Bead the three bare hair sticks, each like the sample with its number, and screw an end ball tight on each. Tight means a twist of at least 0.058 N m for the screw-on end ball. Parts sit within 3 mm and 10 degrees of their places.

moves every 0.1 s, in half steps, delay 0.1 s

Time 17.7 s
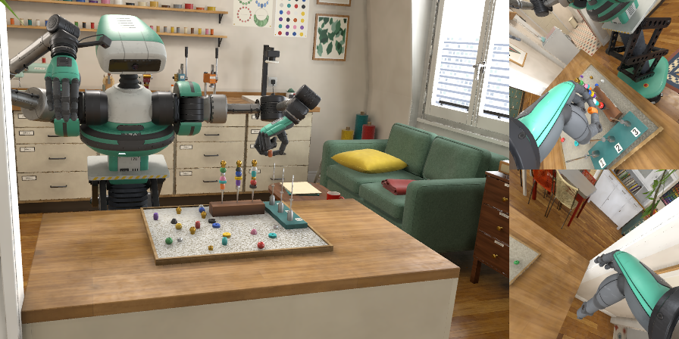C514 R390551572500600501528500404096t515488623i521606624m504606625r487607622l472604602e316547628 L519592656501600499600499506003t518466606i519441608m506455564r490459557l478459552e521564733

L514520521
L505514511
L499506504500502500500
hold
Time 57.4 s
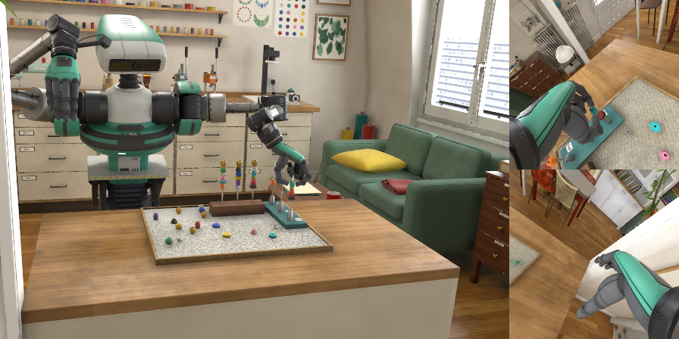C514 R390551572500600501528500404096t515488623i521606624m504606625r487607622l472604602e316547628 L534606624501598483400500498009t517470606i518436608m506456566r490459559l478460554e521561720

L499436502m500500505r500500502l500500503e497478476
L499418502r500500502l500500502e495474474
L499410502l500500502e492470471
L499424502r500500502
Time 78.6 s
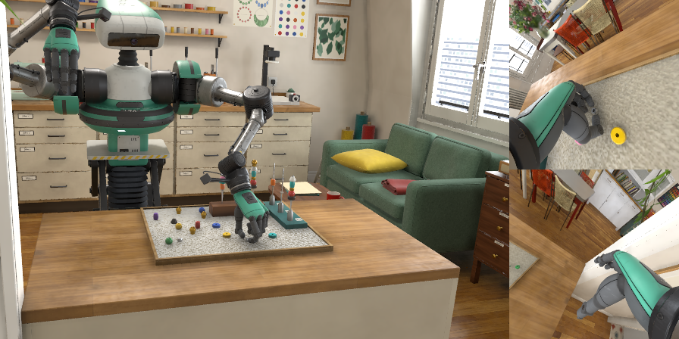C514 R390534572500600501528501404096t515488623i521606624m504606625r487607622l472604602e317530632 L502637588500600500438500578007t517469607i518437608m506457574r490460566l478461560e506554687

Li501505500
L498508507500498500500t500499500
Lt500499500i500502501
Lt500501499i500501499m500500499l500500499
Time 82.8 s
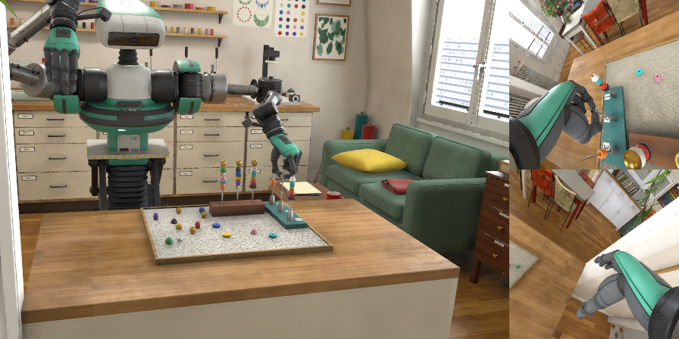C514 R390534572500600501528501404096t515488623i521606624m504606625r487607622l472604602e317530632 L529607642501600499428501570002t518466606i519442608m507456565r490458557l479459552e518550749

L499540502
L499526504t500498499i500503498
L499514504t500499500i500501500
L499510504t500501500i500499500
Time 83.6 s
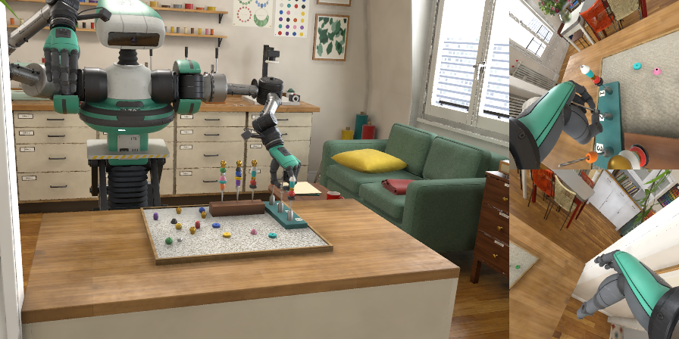C514 R390534572500600501528501404096t515488623i521606624m504606625r487607622l472604602e317530632 L529614642501600499428501570005t518468607i518440608m507456565r490458557l479459552e518551747

Lt500501500i500497500m500501503r500500502l500501502
Lm500501506r500501504l500501504
L499498502502498499500t500502500i499496500m500501507l500501503
L499492502m500500506
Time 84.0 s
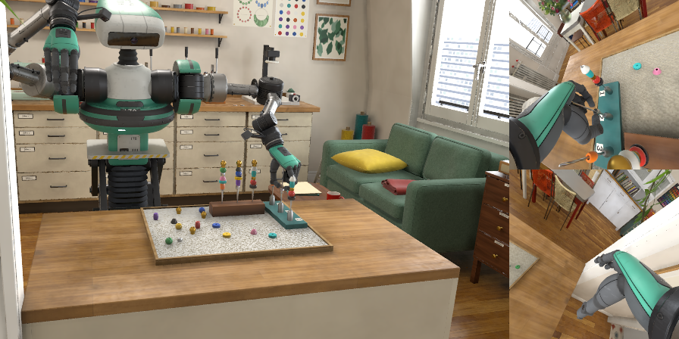C514 R390534572500600501528501404096t515488623i521606624m504606625r487607622l472604602e317530632 L529614642501600499428501570008t518470607i518437608m507457569r490459560l478460555e518551747

L498490501499498498500r500500502l500500502
L499494502499498498500
Lm500500501r500500502
Lr500500502l501500502
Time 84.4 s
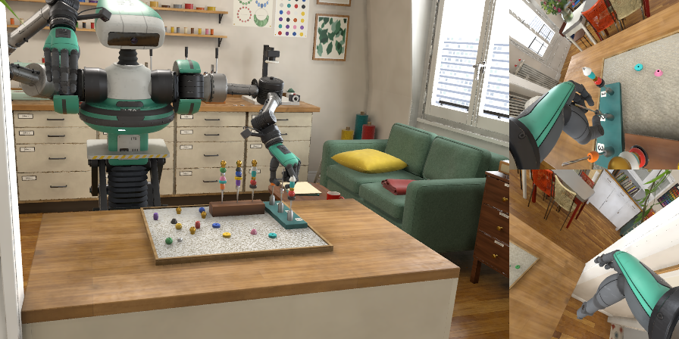C514 R390534572500600501528501404096t515488623i521606624m504606625r487607622l472604602e317530632 L529613642502600500427501568012t518472607i517434608m507457573r490459563l478460557e518550747

Lr500500502
Lt499502500i500499500r500500502
L499492504l500500501
L499480504r500501501l500501501
L499456502
L496438501
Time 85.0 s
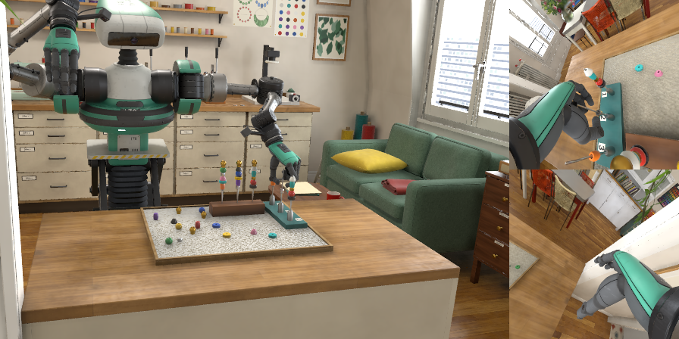C514 R390534572500600501528501404096t515488623i521606624m504606625r487607622l472604602e317530632 L529611642502600500427501568014t517474607i517433608m507457574r490459565l478461559e518550747

L485422500
L470420498501502502500i500501500
L446430494499506502500t500498500
L427450491497508503500
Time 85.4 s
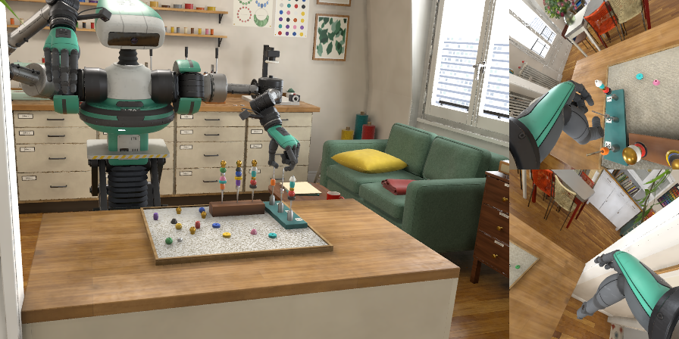C514 R390534572500600501528501404096t515488623i521606624m504606625r487607622l472604602e317530632 L526597641501600500427501569014t517474607i517433608m507457574r490460566l478461560e518549748

L411474487497508505500
L403490485497508505500
L400500484497508505500
L400502484497508505500
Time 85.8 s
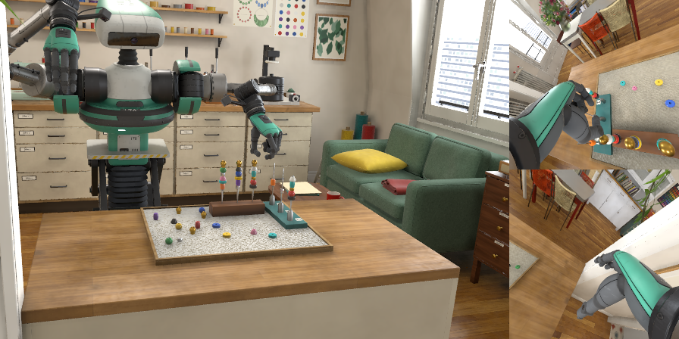C514 R390534572500600501528501404096t515488623i521606624m504606625r487607622l472604602e317530632 L510590638499600498431501572012t517472607i517434608m507457574r490460566l478461560e519547743

L400502484497508505500
Re517502495 L398502484495510505500e502466423
L398506484495510505500e495464421
L401512486497508505500e493466413
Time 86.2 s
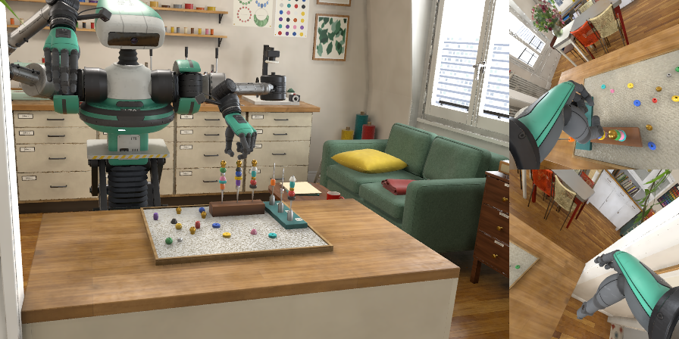C514 R390534572500600501528501404096t515488623i521606624m504606625r487607622l472604602e317530632 L489590634496600495435501576012t517472607i517434608m507457574r490460566l478461560e520544732

L399538486498508507500e488484404
L400554484497508505500e485488400
L400578484497510505500
L401592486495510505500
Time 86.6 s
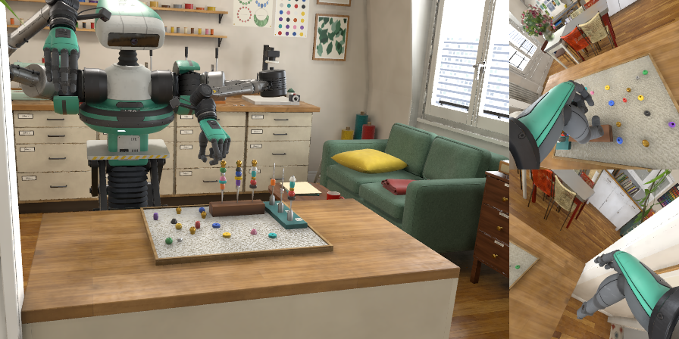C514 R390534572500600501528501404096t515488623i521606624m504606625r487607622l472604602e317530632 L469596630492599493440501580012t517472607i517434608m507457574r490460566l478461560e518540717

L399600486496508507500
L401600486496508507500
L409592486497508505500e448540400
L424580488497506503500e448536417
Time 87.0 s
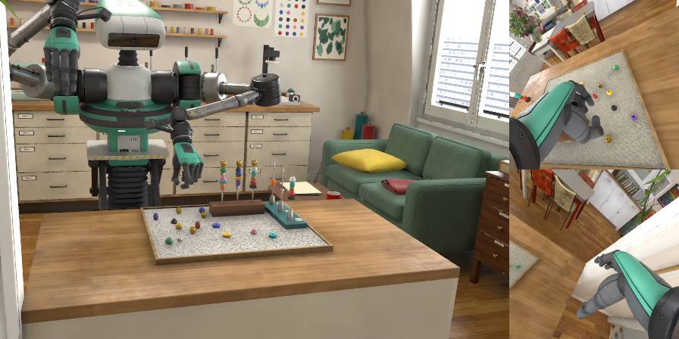C514 R390534572500600501528501404096t515488623i521606624m504606625r487607622l472604602e317530632 L449615626488599491445501583012t517472607i517434608m507457574r490460566l478461560e512545696

L446558492497504503500
L466538499
L486518502
L497508503
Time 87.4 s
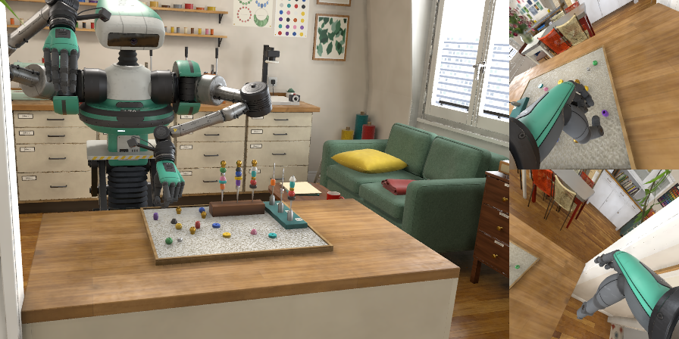C514 R389534572500600501528501404096t515488623i521606624m504606625r487607622l472604602e317530632 L436627624486599491448501585012t517472607i517434608m507457574r490460566l478461560e504551684

L501504502
hold
hold
hold
L492514500500502500500
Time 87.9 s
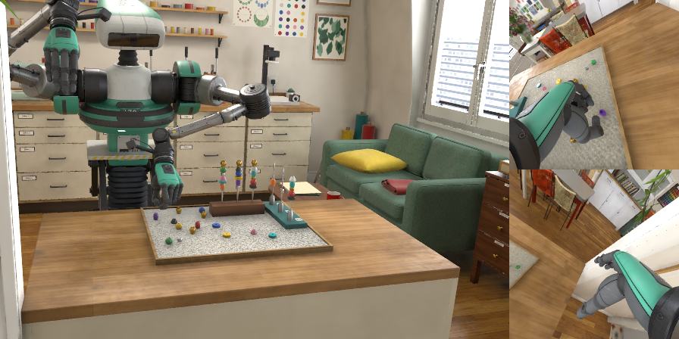C514 R390534572500600501528501404096t515488623i521606624m504606625r487607622l472604602e317530632 L436628624486598490448501585012t517472607i517434608m507457574r490460566l478461560e503552684

L486528495
L486538495
L493536498t500498500i500503500
L499530502t500496500i500506500
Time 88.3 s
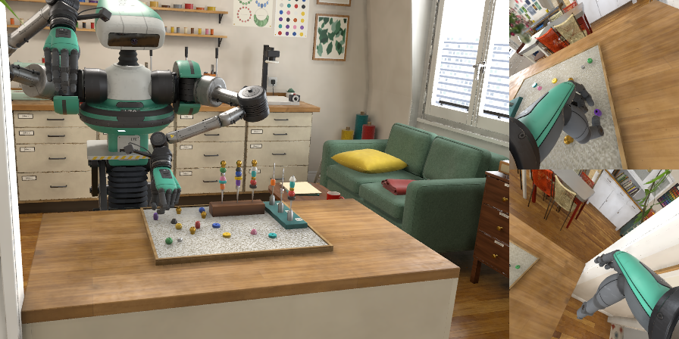C514 R390534572500600501528501404096t515488623i521606624m504606625r487607622l472604602e317530632 L434632623486599491449501586012t517472607i517434608m507457574r490460566l478461560e501554682

L499520504i501506500
L499510502t501497500i501506500
L499504502t501498500i501506500
Lt501500500i500501500
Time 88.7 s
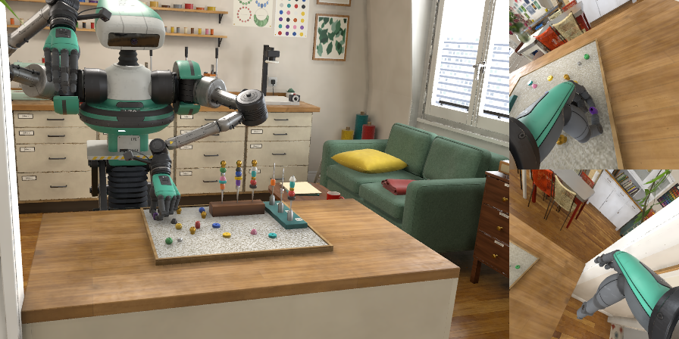C514 R390534572500600501528501404096t515488623i521606624m504606625r487607622l472604602e317530632 L434637622485598490448501586005t517468607i518440608m507457574r490460566l478461560e501557681

Lt500500499i500502498l501500499
Lt500498498i501503497m500500497r500500497l501500497
hold
Lt500496498i501504498m500500497r500500497
